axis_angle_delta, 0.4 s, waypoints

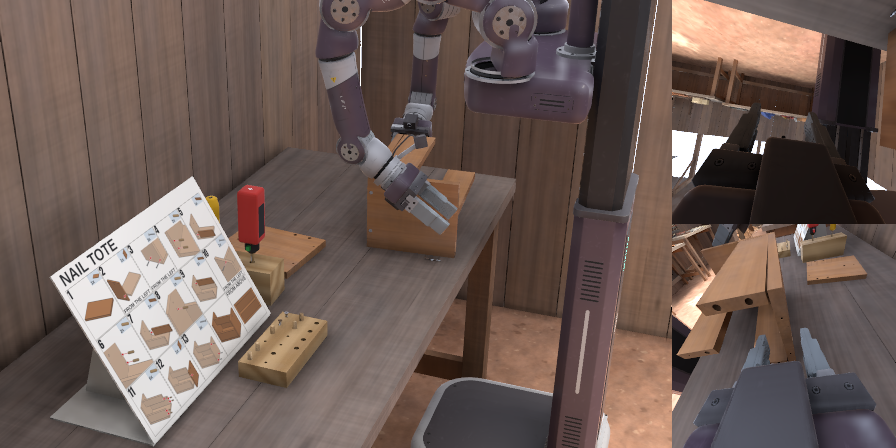R 346 -139 863, -7 94 -35, 100 7 0, 46. L 130 282 916, -81 -4 -58, 5 -100 1, 64. Base. Camera -264 1884 1663, 33 -85 -42, -93 -36 0

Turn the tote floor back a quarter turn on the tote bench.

right position: 0.1 0.9 -0.5; rotation: 0.03 0.09 1.00 0.5
left position: 0.0 -0.1 0.0
base: 0.0 0.0 0.0
